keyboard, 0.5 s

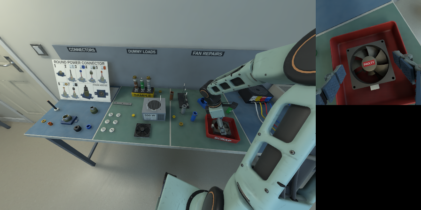R 385 540 356, 52 85 -13, -25 0 -97, 104. Camera 590, 0 72 69, 100 0 0

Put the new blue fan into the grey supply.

> a4 r26 w67 k2 q11 j12 z4
